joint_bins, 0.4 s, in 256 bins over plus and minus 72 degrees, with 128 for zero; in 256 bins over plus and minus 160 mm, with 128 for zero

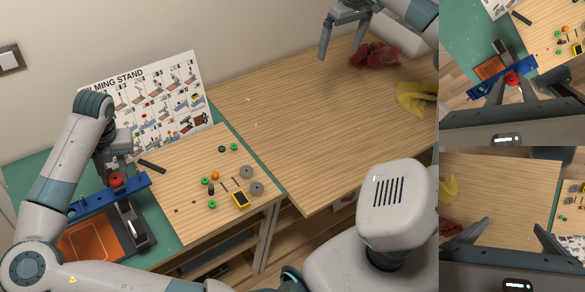R joints 123 40 -108 64 -70 104 -158, 682 -399 348, 0 0 -100, 0 100 0, 128. L joints 110 58 -88 100 103 -106 -153, 567 391 263, 0 0 -100, -29 -96 0, 38. Torso joints 621. Camera -92 431 1123, 57 -30 -76, -44 -90 2

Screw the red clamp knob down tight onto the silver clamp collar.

128 128 128 128 128 128 128 255 131 128 124 128 129 130 186 106 128
